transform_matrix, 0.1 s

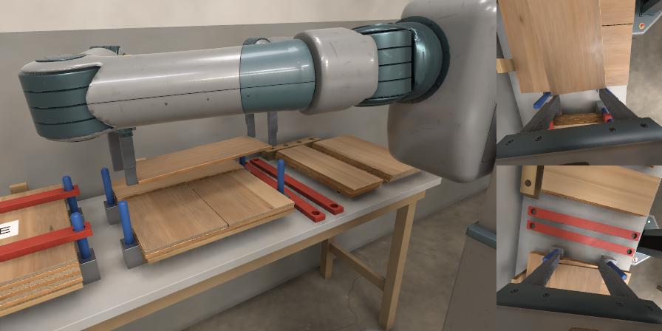R 556 139 186, 0 -5 -100, -100 -8 0, 96. L 519 561 187, -2 3 -100, -100 -9 1, 97. Base. Camera -298 681 524, 80 -46 -39, -51 -86 -2
right matrix: 0.085 -0.996 0.003 0.556 -0.995 -0.085 -0.050 0.139 0.050 0.001 -0.999 0.186; gripper: 0.096
left matrix: 0.086 -0.996 -0.015 0.519 -0.996 -0.086 0.026 0.561 -0.027 0.013 -1.000 0.187; gripper: 0.097
base: 0.000 0.000 0.000

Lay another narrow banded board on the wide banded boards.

right matrix: 0.015 -1.000 -0.008 0.530 -1.000 -0.015 0.001 0.179 -0.001 0.008 -1.000 0.189; gripper: 0.095
left matrix: 0.016 -1.000 -0.007 0.525 -1.000 -0.016 -0.001 0.577 0.001 0.007 -1.000 0.188; gripper: 0.096
